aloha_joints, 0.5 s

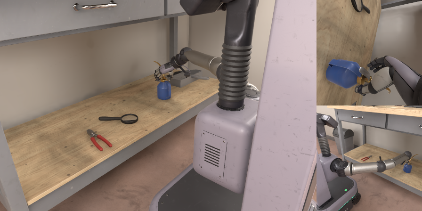R joints 96 56 84 42 -60 -49 -86, 657 -464 118, 44 -38 -81, 65 76 0, 60, tips 13 3 105, 18 75 105, 3 76 106, -10 76 102. Torso joints 113. Camera -202 554 592, 60 -67 -43, -75 -66 -2
[1.684, 0.982, 1.465, 0.728, -1.053, -0.855, -1.508, 0.74, 0.013, 0.003, 0.105, 0.018, 0.075, 0.105, 0.003, 0.076, 0.106, -0.010, 0.076, 0.102, 0.113]

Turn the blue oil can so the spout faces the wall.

[1.653, 0.952, 1.477, 0.665, -1.022, -0.852, -1.557, 0.60, 0.013, 0.010, 0.105, 0.018, 0.067, 0.105, 0.003, 0.068, 0.106, -0.010, 0.069, 0.102, 0.113]
